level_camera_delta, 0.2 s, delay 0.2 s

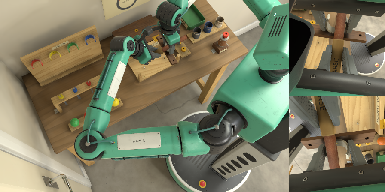R 108 988 651, 8 100 -1, -43 4 90, 47. L 54 986 618, 63 71 31, 40 5 -92, 21. Base. Camera 1261, 0 92 39, 100 0 0

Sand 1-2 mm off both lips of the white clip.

R496500503501500501494 L466514482500505499479
